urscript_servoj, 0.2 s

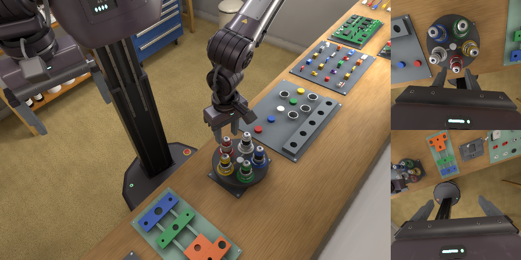R joints -29 136 50 123 -75 38 159, 394 -206 1258, 0 0 -100, 0 -100 0, 110. L joints 82 33 -104 103 -73 -11 157, 422 109 974, 1 0 -100, -5 -100 0, 44. Torso joints 882. Base. Camera 813 -184 1581, -58 29 -76, 55 83 -10
servoj([-0.5015, 2.3660, 0.8795, 2.1515, -1.3066, 0.6598, 2.7758]) # right
rq_move(0) # right
servoj([1.4312, 0.5684, -1.8135, 1.7988, -1.2805, -0.1931, 2.7370]) # left
rq_move(154) # left
set_torso([0.882])
set_base([0.000, 0.000, 0.0000])

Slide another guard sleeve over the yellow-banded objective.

servoj([-0.5021, 2.3674, 0.8802, 2.1509, -1.3062, 0.6601, 2.7766]) # right
servoj([1.4522, 0.6249, -1.7993, 1.8371, -1.3022, -0.1769, 2.7284]) # left
set_base([0.000, 0.000, -0.0002])
